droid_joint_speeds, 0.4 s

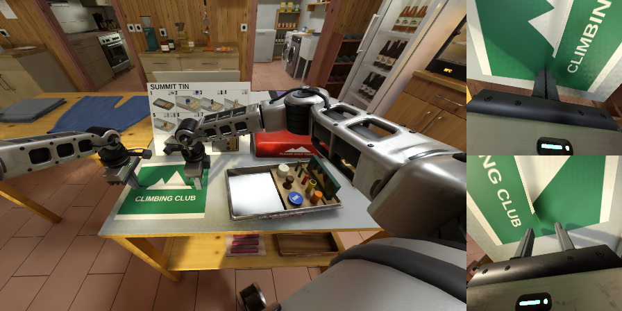R joints 84 20 -103 81 -94 74 -5, 482 -69 26, 0 0 -100, 92 -39 0, 42. L joints 90 15 -121 54 -71 65 -78, 569 147 13, 0 0 -100, -92 39 0, 2. Torso joints 396. Base. Head -24 43. Camera 115 -34 474, 67 -30 -68, -41 -91 0

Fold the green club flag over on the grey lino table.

[-0.06, -0.08, -0.01, -0.12, -0.02, -0.04, -0.02, 0.62, 0.00, 0.00, 0.00, 0.00, 0.00, 0.00, 0.00, 1.00, 0.000, 0.000, 0.000, 0.000, 0.00, 0.00]
